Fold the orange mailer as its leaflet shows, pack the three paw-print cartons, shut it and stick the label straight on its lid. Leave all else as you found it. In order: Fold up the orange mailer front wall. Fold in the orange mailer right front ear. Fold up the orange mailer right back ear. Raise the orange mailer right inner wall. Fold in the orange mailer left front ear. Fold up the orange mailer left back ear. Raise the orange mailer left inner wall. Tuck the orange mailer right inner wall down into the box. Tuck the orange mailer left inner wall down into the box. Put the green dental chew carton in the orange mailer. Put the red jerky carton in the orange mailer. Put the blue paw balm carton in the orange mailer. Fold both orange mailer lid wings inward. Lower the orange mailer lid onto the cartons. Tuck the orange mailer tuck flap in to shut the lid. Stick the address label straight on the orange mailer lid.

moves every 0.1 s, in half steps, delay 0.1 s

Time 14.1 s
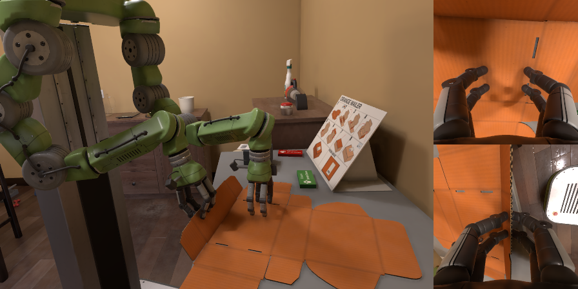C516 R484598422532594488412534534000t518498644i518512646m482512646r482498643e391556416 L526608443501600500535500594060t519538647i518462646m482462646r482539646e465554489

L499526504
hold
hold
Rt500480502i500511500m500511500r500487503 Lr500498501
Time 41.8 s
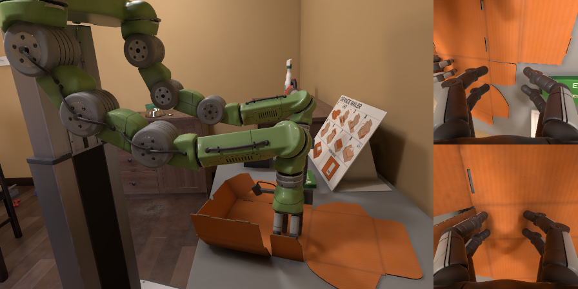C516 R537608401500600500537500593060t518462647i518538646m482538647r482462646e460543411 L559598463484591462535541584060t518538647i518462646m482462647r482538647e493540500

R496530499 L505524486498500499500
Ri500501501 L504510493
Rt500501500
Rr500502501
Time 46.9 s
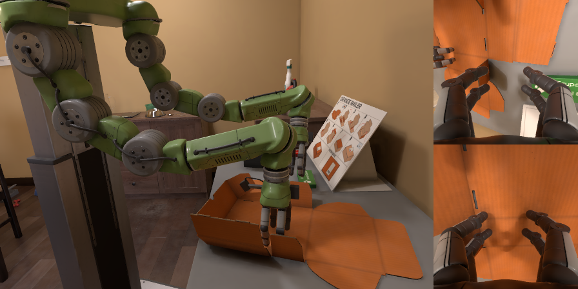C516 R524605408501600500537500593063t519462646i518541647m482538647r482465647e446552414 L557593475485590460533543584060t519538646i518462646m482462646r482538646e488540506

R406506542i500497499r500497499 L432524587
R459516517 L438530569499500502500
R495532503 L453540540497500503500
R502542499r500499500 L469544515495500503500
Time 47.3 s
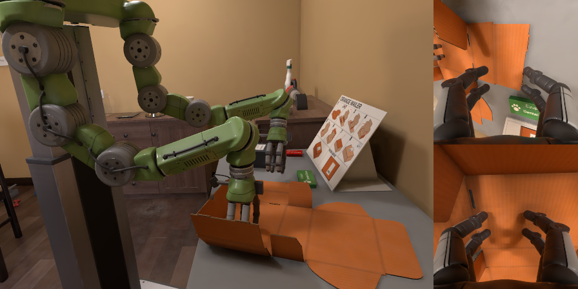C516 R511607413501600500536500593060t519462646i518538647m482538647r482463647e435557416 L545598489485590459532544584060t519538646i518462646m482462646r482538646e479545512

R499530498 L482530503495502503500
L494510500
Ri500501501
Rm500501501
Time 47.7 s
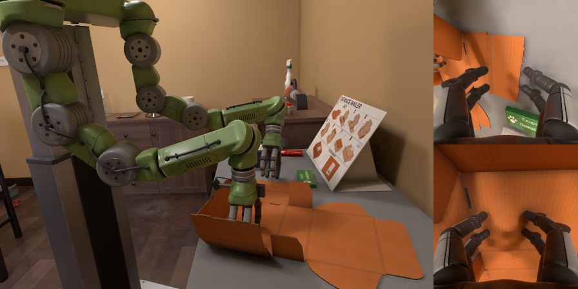C516 R512608414501600500537500593060t519461646i518537646m482537646r482462646e436557416 L541602490483588456532547582060t519538646i518462646m482462646r482538646e476548513

hold
Rt499501501i500502502r500500502
Rm500502501
hold
hold
L501502496
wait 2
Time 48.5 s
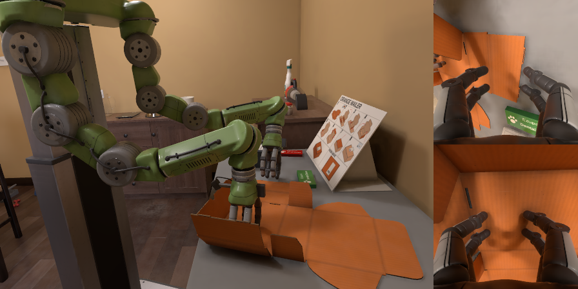C516 R512608414501600500537500593060t518462647i518537646m482537646r482462646e436557416 L541602490483588456532547582060t519538646i518462646m482462646r482538646e475548513

Ri500503502m500503501
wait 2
L501508496
L500516492
Rt500501500 L498514486
L497506482
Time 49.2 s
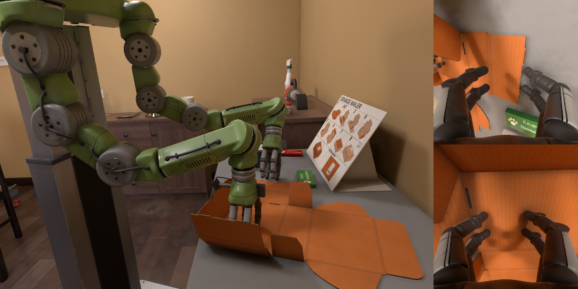C516 R512608414501600500537500593060t518462647i518537646m482537647r482462646e436557416 L541604489483588456532547582060t519538646i518462646m482462646r482538646e475549513

Ri500504502 L495504483
Rr500499502 L496504485t499501500
Rm500504501
L498502492
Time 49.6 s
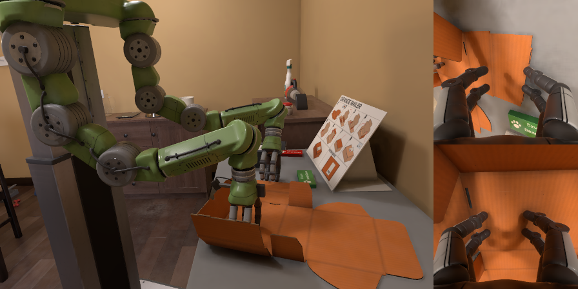C516 R512608414501600500537500593060t518462647i518537647m482538647r482462647e436557416 L540604487484589457532546582061t518538646i518462646m482462646r482540646e474549512

L500496492t500500501r500497501
Rm500504500 L500488492
Ri500505502 L500478492r500495500e499498498
L499472490r500493500
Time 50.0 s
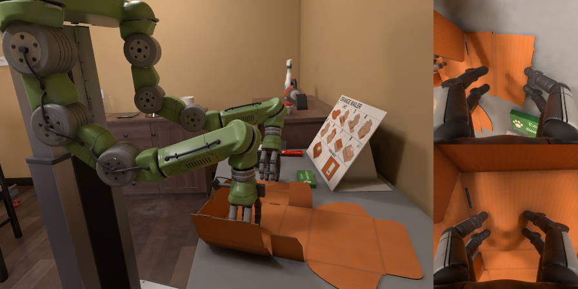C516 R512608414501600500537499593059t518462647i518537647m482538647r482462647e436557416 L540602486483588456532547582062t518540647i518462646m482462646r482542647e474549511

Rm500502500r500498501 L496466485t500498499
L494464479t500497499r500491499
Rt500500499 L492464471r500490499
Ri500507501m500499500 L489468466r500488499
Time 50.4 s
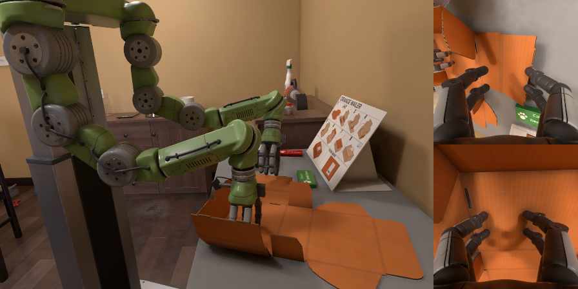C516 R513608414501600500537499593058t518462647i518536647m482540647r482461647e436557416 L539596485484589457532546583063t518540647i518462646m482462646r482543647e473547511

L488472462t500496499r500487499
Rr500500502 L488476464t500498500r500485499
Rt500500501i500508502m500498500 L495478481t500500501r500484499
L506484507r500484499
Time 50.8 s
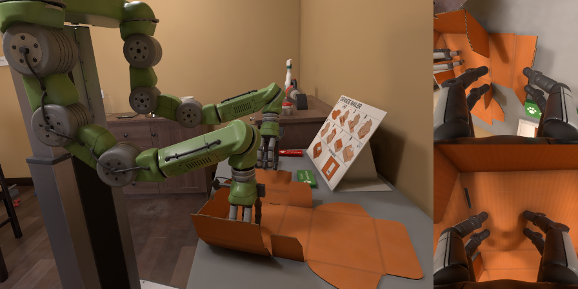C516 R512608414501600500537499593059t518462646i518537646m482541647r482461646e436557416 L537589480484589457532545583059t518537646i518462646m482462646r482543646e471544509

Rm500497500 L519508540t500501500r500497500
Rt500499500m500497500 L526536557r500506501
Rt500498500 L521558546r500508501
Rr500497502 L513564525r500506500
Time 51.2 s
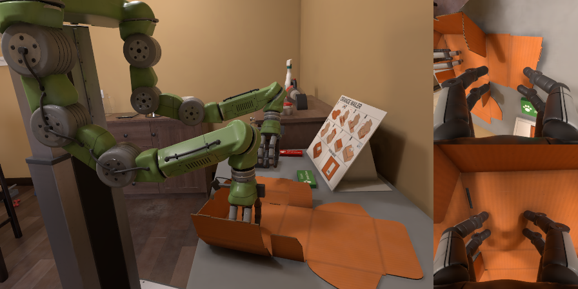C516 R512608413501600500537499593059t518463647i518538646m482539647r482463646e436557416 L540590486483588456532547582060t518538647i518462646m482462646r482532646e474544511

L507560511r500503500
L502550499
L490522470505500497500
Ri500508502 L480488439509500495500
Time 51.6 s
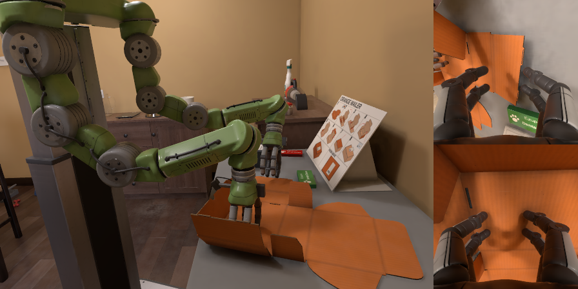C516 R512608414501600500537499593060t518462647i518537647m482538647r482462647e436557416 L541602489482588456532548582060t518538646i518462646m482462646r482537646e476548513

L479444437
L483412451e490472484
L482408449e496470485
Rr500497501e492510500 L479420437e493468481
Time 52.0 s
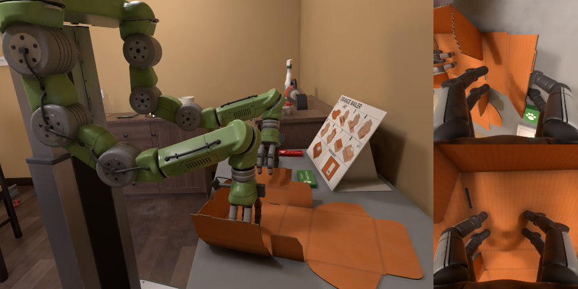C516 R512608414501600500537500593060t518462647i518538647m482538647r482462647e436557416 L537592479485590459533543584061t518539646i518462646m482462646r482538647e471547508

Ri500509501m500501500 L473440422
L468456411497500503500
L466474404491500506500
L465492402486500508500t501499500
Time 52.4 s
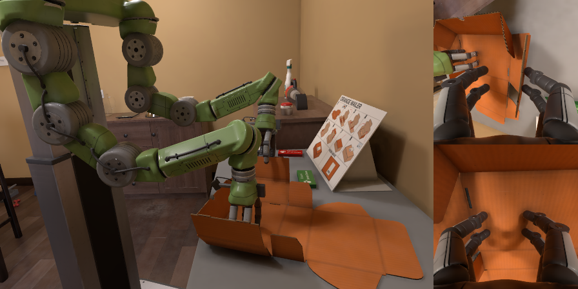C516 R512608414501600500537499593060t518462646i518537646m482538647r482462646e436557416 L531579464485590459533544584061t518539646i518462646m482462646r482539647e468542504

Ri500509502r500497502 L466514406482500509500
L468528413481500507500r500499500
L481524445
L494512477494500502500t499500500
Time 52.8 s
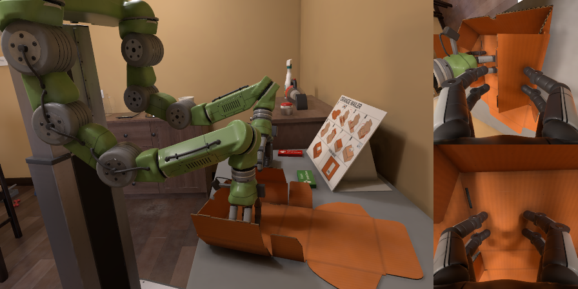C516 R512608413501600500537499593060t518462646i518538646m482538646r482462646e436557416 L524579445481584450531554579060t519538646i518462646m482462646r482538646e465544500

hold
Rr500496502
hold
hold
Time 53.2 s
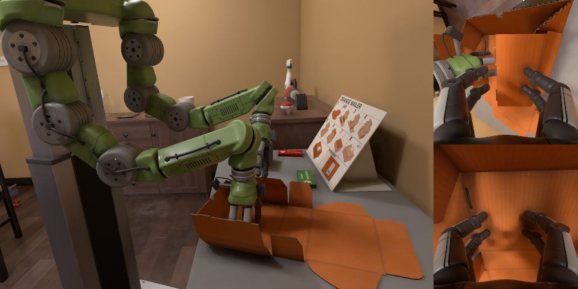C516 R512608413501600500537499593060t518462646i518538646m482538646r482462646e436557416 L522580442480583448530556577060t518538646i518462646m482462646r482538646e465545500

Ri500510502 L519488540508500498500t500505500i500496500m500495500r500504501
L541476582517500495500i500495500r500506501
L572490597519500493500r500507500
Rr500495502 L597514584519500493500r500504500
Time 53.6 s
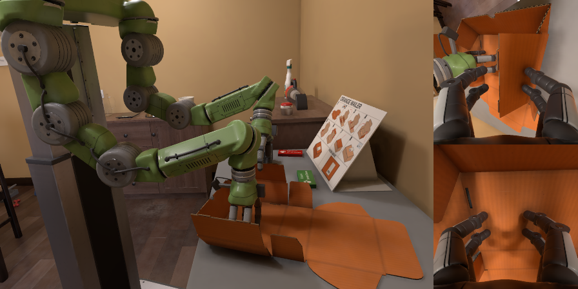C516 R512608413501600500537499593060t518462646i518538646m482538647r482463646e436557416 L528577453483587454532549581068t518542646i518458646m482458646r482542647e469541502

Rt500500501 L614522538521500492500r500501499
Re492506500 L619514487523500492500r500499500e600476465
Re492504500 L615506450526500489500e597468445
R493526498r500495502 L597506439531500485500
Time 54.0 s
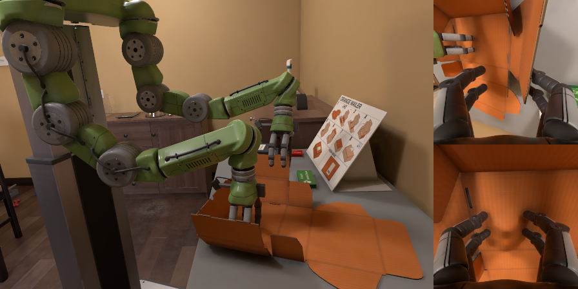C516 R512608414501600500537500593060t518462647i518538646m482538647r482462647e436557416 L550581458486593467534536587070t518543646i518457646m482457646r482544647e489536496

R492506500 L540516442546500479500
R491486505 L485530452553500475500
R489484528t500500499 L468536465536500480500
R486492547i500498500r500499500 L475536478516498490500
